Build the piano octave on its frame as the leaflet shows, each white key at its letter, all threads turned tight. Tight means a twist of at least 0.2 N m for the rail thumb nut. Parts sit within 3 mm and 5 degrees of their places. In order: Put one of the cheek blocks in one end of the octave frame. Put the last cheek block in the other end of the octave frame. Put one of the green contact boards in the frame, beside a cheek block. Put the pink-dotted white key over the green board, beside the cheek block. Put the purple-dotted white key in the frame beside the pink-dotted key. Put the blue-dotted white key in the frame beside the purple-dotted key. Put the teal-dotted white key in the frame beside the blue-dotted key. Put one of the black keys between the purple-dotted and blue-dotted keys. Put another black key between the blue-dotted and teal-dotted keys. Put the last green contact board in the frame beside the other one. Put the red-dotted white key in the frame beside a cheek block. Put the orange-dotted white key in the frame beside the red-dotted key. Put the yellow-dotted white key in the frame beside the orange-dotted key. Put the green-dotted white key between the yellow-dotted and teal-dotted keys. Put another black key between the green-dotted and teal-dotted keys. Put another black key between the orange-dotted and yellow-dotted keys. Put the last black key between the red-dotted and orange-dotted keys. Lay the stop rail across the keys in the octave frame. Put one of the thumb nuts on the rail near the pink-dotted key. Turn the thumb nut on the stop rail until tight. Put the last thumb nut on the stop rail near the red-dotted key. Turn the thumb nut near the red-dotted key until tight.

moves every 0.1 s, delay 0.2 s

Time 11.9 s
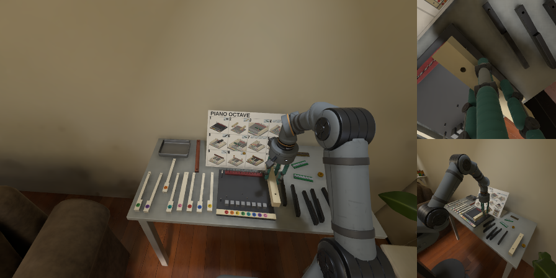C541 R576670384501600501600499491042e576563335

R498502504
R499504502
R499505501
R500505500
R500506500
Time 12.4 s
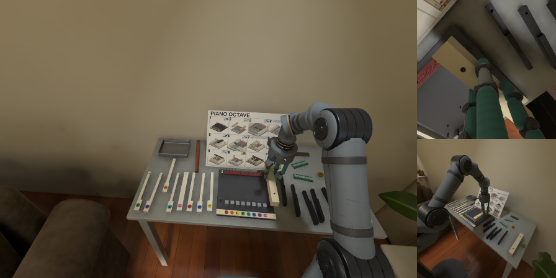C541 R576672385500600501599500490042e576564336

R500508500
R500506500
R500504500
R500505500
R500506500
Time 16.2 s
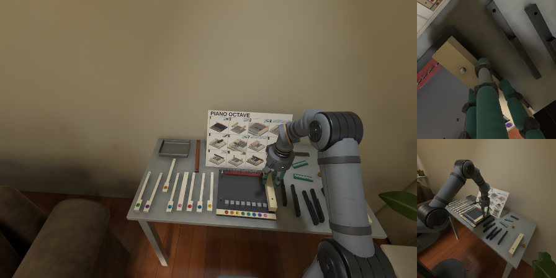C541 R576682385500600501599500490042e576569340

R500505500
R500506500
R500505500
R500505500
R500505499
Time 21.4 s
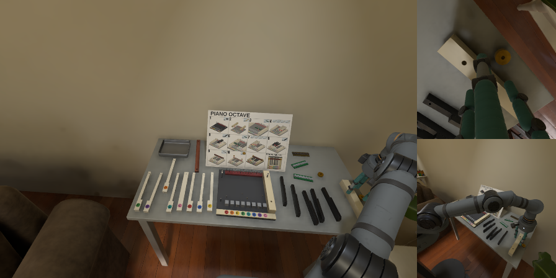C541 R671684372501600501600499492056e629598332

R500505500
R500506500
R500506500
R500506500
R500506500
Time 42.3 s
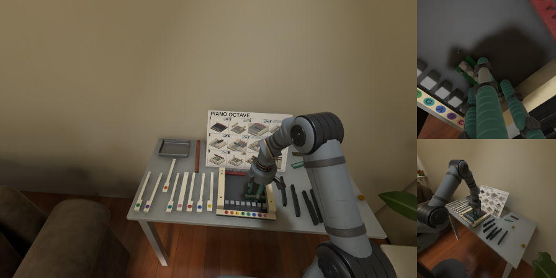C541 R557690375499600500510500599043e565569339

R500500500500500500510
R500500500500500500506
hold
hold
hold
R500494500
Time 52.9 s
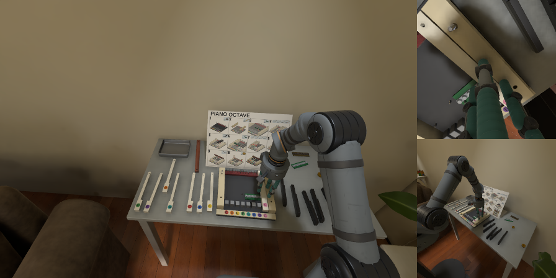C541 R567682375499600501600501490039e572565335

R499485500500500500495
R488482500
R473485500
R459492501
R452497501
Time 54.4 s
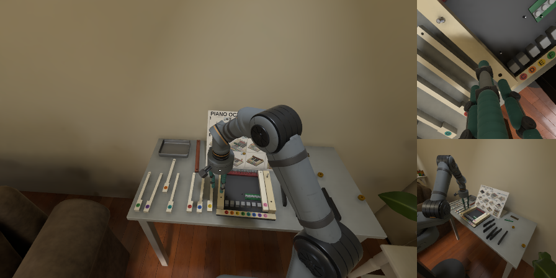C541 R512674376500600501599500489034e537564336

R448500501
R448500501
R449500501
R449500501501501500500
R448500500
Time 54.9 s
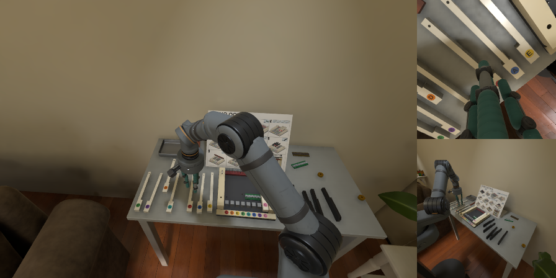C541 R483674376499600500599501488034e518571339

R448500500
R449500501
R450500501
R456507500500500501500
R466515500
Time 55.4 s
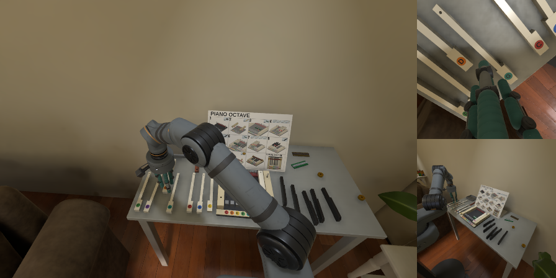C541 R455674377500600500599500487034e497580340

R480519501
R492518502
R499512502
hold
hold
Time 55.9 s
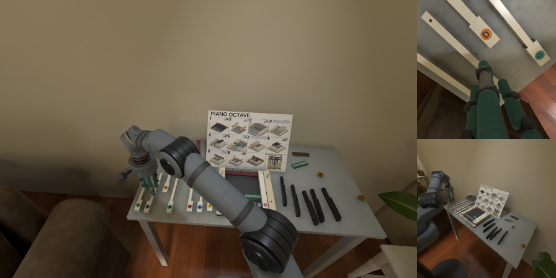C541 R440681377500600500599500487034e483592341

hold
R501500500
R501502500
R500504500
R500506500
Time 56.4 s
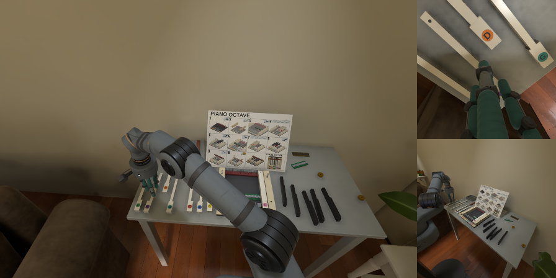C541 R439682377499600500599501487034e484592341

R500506501
R500506500
R500505500501501500500
R500505500
R500506500
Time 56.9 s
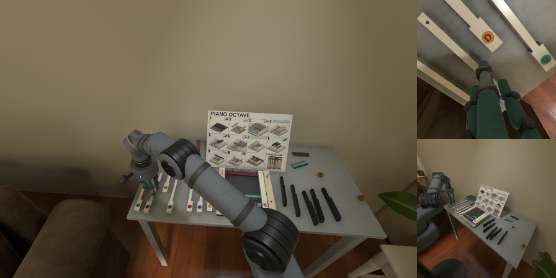C541 R439685377499600500599501487034e483593341

R500506500
R500506500
R500505500
R500505500
R500506500
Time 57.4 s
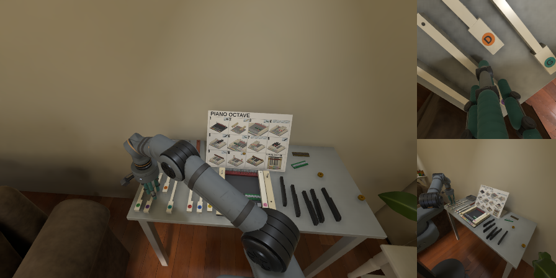C541 R440688377499600501599501486034e483595341

R500505500
hold
hold
R500500500500500500479
hold
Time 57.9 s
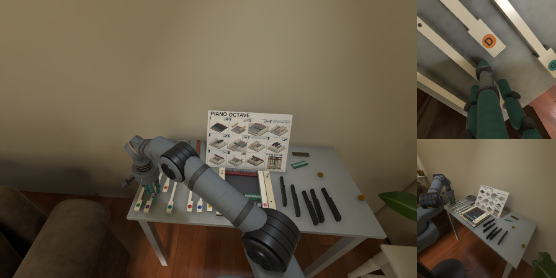C541 R440691377499600501599501486034e483596341

hold
hold
hold
hold
hold
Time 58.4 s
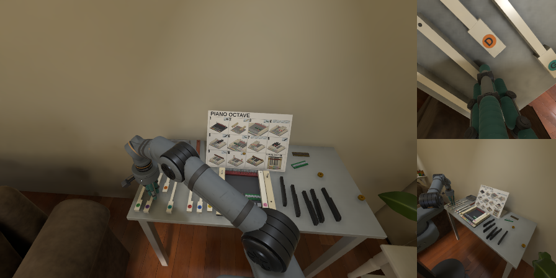C541 R440691377499600501599501486021e483596341

hold
hold
R500493500
R500483500
R501471500
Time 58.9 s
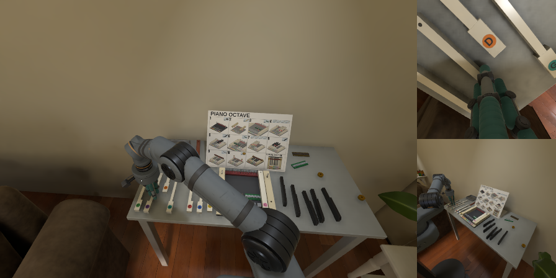C541 R440690377499600501599501486020e483596341

R502461500
R513459499e514476497
R528463499
R542475500499499500500
R551489500
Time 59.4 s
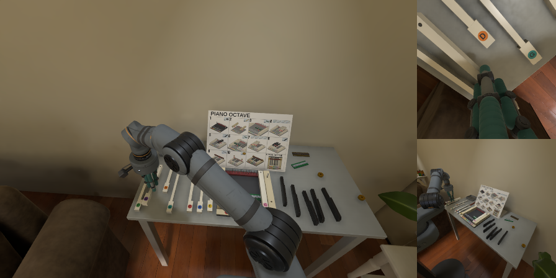C541 R443672377499600502599501486020e487586340

R554498500
R554500499
R554500499
R555500499
R554500500499499499500
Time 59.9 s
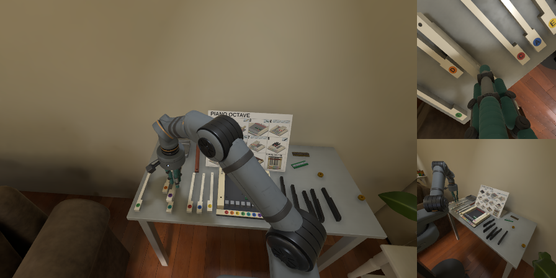C541 R471668377498600501599502487020e509572338

R554500500
R553500499
R554500499
R554500499500500500500
R554500500
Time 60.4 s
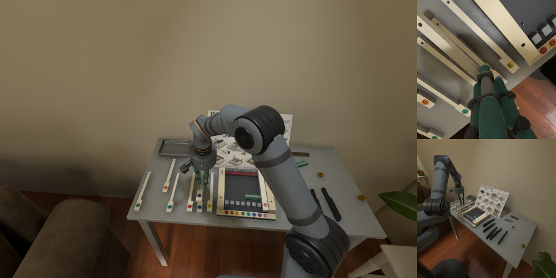C541 R500668376499600501599501488020e530564336

R553499500
R553500500499499499500
R553500500
R554500500
R554500500
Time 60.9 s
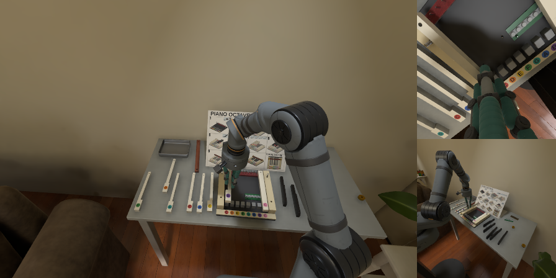C541 R530668376499600501599501489020e549559333

R553500499e532499493
R547505499e528503496
R538513499500499500500
R524519500
R510519501
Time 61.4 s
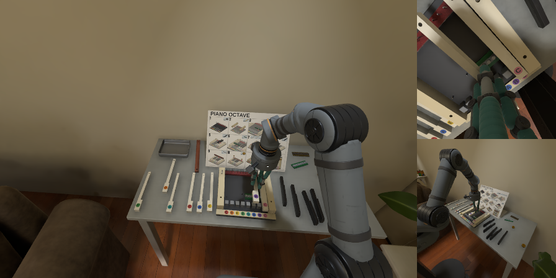C541 R558670375499600501599501489020e566558330

R502513500
hold
R500500500
hold
hold
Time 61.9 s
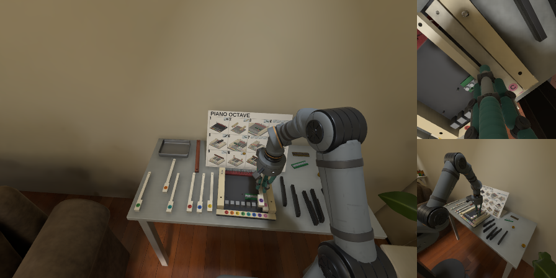C541 R562676375499600501600501490020e569562333

hold
R499501501501500499500
R499504501
R500505500
R500505500
R500505500
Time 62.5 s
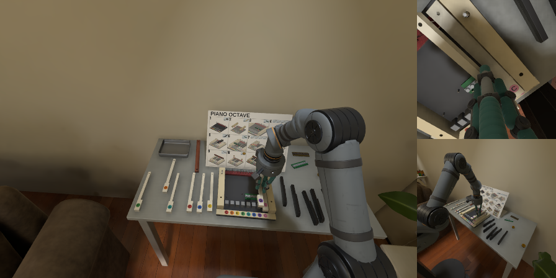C541 R562677376500600502600500490020e569562333

R500506499
R500506500
R500506500
R500505500
R500505500
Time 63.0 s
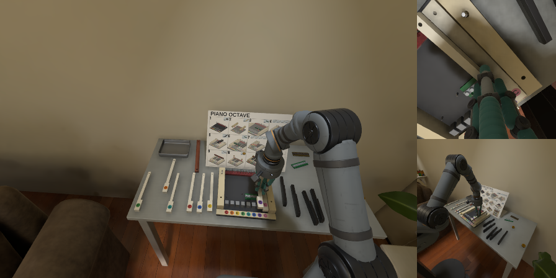C541 R562680375500600502600500490020e569563334

R500504500
hold
hold
R500500500500500500510
R500500500500500500505
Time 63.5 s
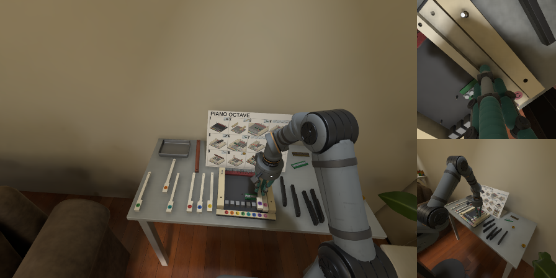C541 R562682375500600502600500490020e568565335

hold
hold
hold
R500495500
R500487500500500500507
R492483500
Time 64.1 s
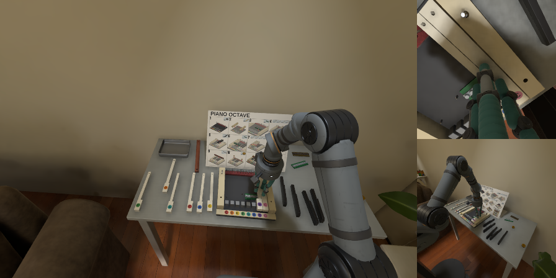C541 R562682375500600502600500490025e568565335

R480484500
R466489500
R456495500
R451500500499499500500
R451501501
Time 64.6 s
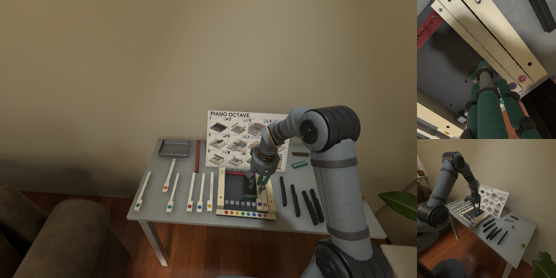C541 R554675376500600502599501490032e564561333

R451500500
R451499500
R451500500
R451500500
R451500500e470510503
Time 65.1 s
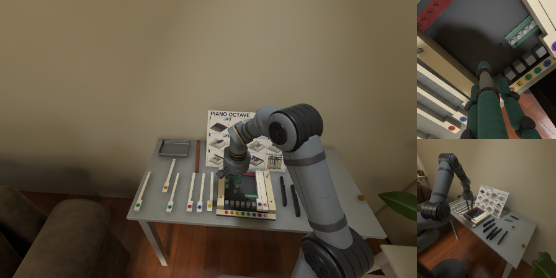C541 R527675376500600501600500491032e547562335

R451500500500499501500e471512503
R458506500
R467514500
R480518500
R492517501
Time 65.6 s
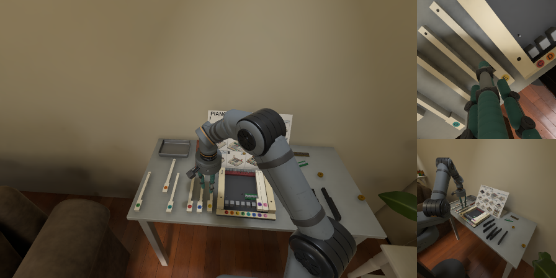C541 R501676376500600500600500492032e530567338

R499512501
hold
hold
hold
R500502500
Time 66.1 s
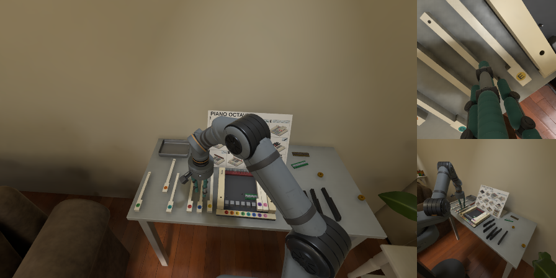C541 R495683376499600501600501492032e525572340

R500504500
R500505500
R501506500
R501506500
R500506500
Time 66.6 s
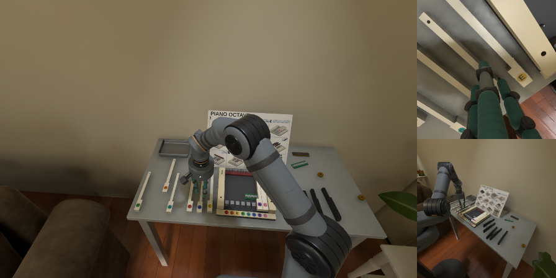C541 R495684376499600501600501492032e525573340

R500505500
R500505500
R500506500
R500506500
R500506500
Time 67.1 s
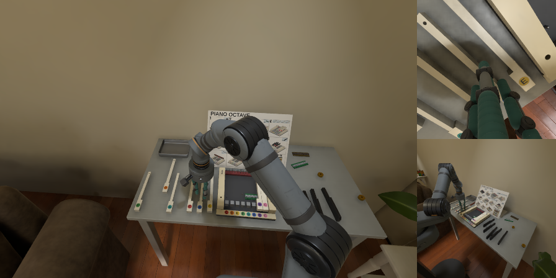C541 R496687376499600501600501492032e525575341

R500505500
R500505500
R500504500
R500503500
hold
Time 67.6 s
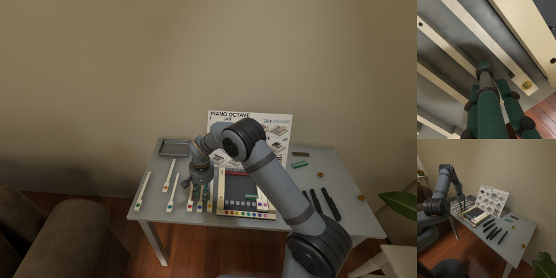C541 R496690376499600501600501492032e524577342

hold
hold
R500500500500500500479
hold
hold
hold
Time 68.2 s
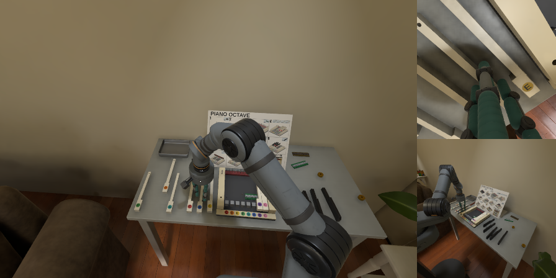C541 R496691376499600501600501492031e524577342

hold
hold
hold
hold
R500495500
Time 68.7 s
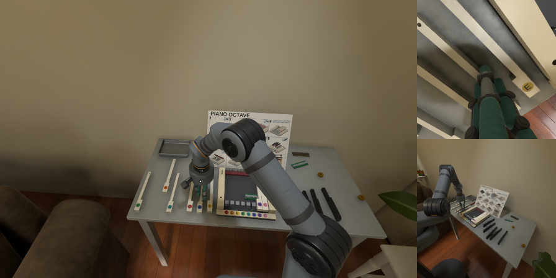C541 R496691376499600501600501492019e524577342

R500487500
R500476500
R501465500
R508460500
R520461500
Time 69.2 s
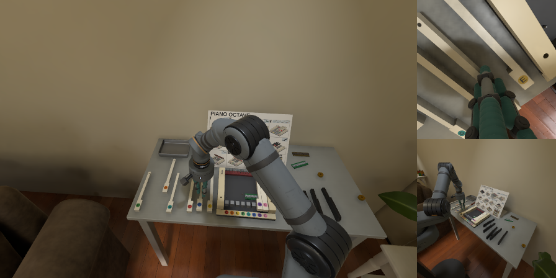C541 R496683376499600501600502492019e525574341

R534469501
R545484501
R550495500499501499500
R551499500
R551500500
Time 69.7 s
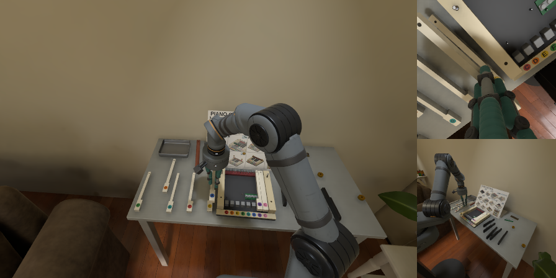C541 R512668376499600501600501491019e537562335

R552500500500501500500
R552500500
R551500501
R547504500
R538512500
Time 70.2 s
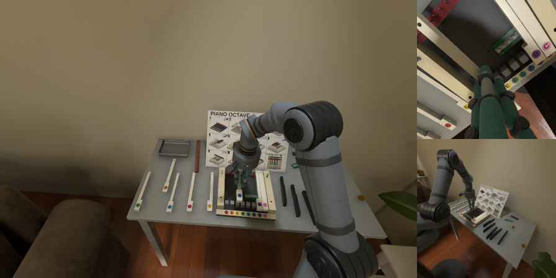C541 R540668376499600501600501490019e555558332

R526518500e514509504
R513519501e507512506
R504514500
R500506500
hold
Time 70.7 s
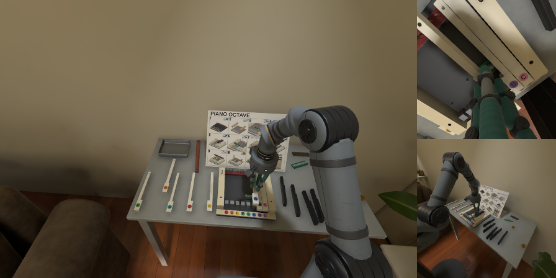C541 R555676376499600500600501490019e565561333

hold
R500500500
hold
R499501500
R499503500
R500505500
R500505500
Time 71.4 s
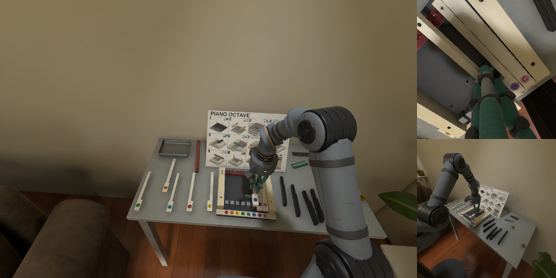C541 R555677376499600501600501490019e565562334

R500505500
R500506500
R500506500
R500505500
R500505500
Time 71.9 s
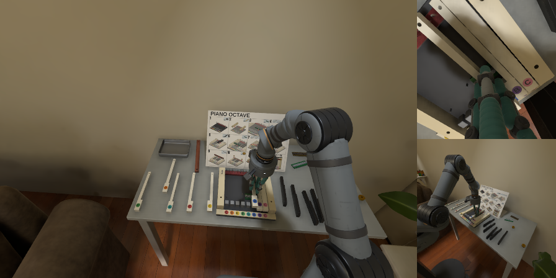C541 R555680376499600501600501490019e565564335

R500506500
R500505500
hold
hold
hold
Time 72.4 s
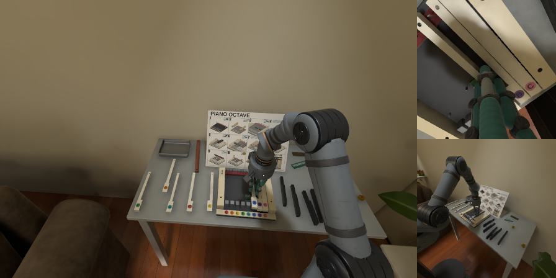C541 R555683376499600501600501490019e564565337

R500500500500500500510
R500500500500500500506
hold
hold
R500495500
R500486500
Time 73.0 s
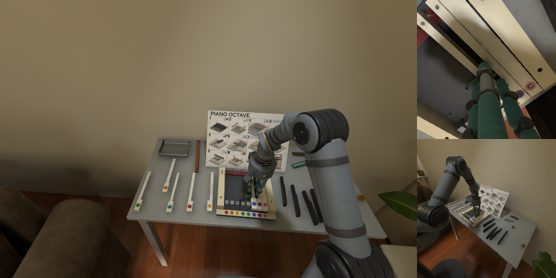C541 R555683376499600501600501490029e564565337

R493482500500500500507
R479484500
R464489501
R454495500
R450499500
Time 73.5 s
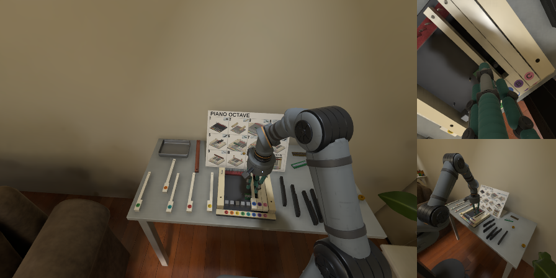C541 R551676376499600501600501490031e562562334

R449500500
R449500500
R449500500500500500500
R449500500
R449500500
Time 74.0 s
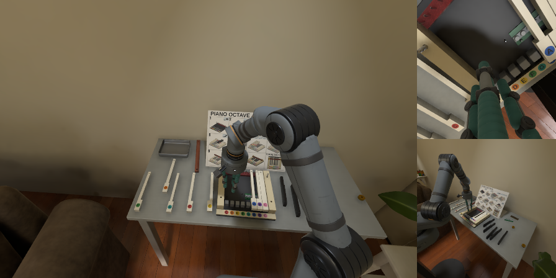C541 R524675376499600501600501490032e546563336

R449500500
R449500500
R449500500
R449500500e467514502
R449500500e466515502
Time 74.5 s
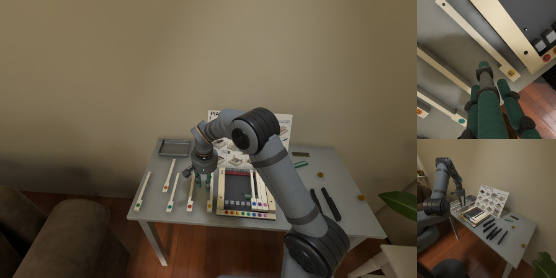C541 R496675376500600500599500490032e527567338

R449500500e466516501
R453504500
R463512500
R476517500
R489518501
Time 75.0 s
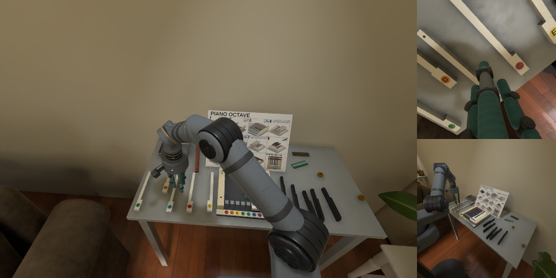C541 R469675377500600500599500490032e508576340

R497513501
R500506500
hold
hold
hold
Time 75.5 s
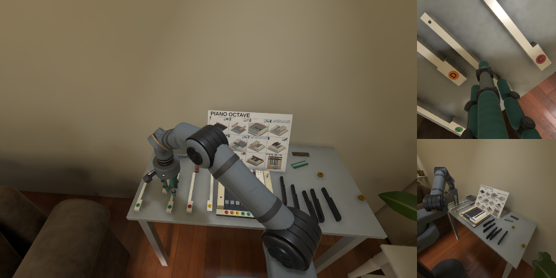C541 R462682377499600500599501490032e501582341

R500502500
R500504500
R500505500
R500505500
R501506500
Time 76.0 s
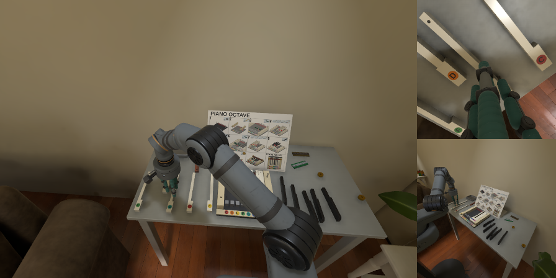C541 R462683377499600501599501490032e501582341

R501506500
R500506500
R500505500
R500505500
R500506500
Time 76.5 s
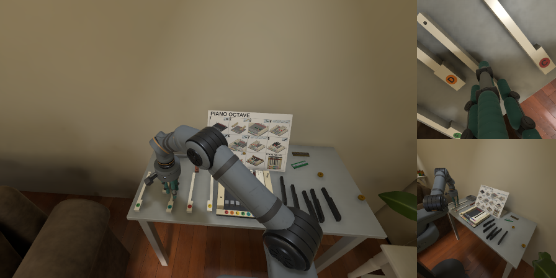C541 R462686377499600501599501490032e501584342

R500506500
R500506500
R500505500
R500504500
R500503500
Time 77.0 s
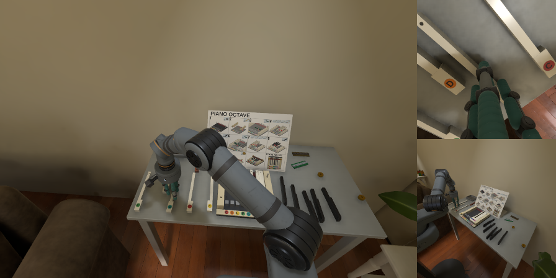C541 R462689377499600501599501490032e500586342

hold
hold
R500499500500500500479
hold
hold
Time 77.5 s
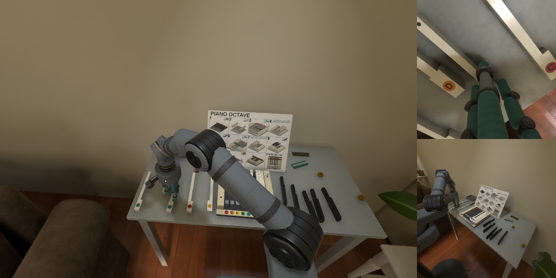C541 R462691376499600501599501490032e500586342

hold
hold
hold
hold
hold
